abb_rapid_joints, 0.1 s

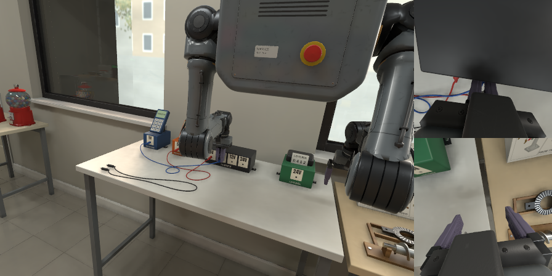R joints -39 -7 9 137 -32 -85 21, 246 -236 915, 21 0 -98, 0 -100 0, 94. L joints -14 -3 8 111 -10 -92 1, 363 273 849, 8 0 -100, -1 -100 0, 11. Torso joints 542. Base. Camera -631 -62 1284, 88 37 -30, 40 -91 7
T_ROB_R: MoveAbsJ [-39.3,-6.7,8.6,137.4,-32.2,-85.1,21.5], vmax, fine, tool0;
T_ROB_R: g_MoveTo 94.0;
T_ROB_L: MoveAbsJ [-14.1,-3.0,8.2,110.6,-10.4,-91.9,1.2], vmax, fine, tool0;
T_ROB_L: g_MoveTo 10.9;
Set_torso [541.6];
Set_base [0.0,0.0,0.0];

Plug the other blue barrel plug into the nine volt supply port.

T_ROB_R: MoveAbsJ [-39.4,-6.6,8.5,137.4,-32.2,-85.0,21.7], vmax, fine, tool0;
T_ROB_L: MoveAbsJ [-14.4,-3.2,8.4,111.0,-10.5,-91.9,1.0], vmax, fine, tool0;
T_ROB_L: g_MoveTo 27.9;
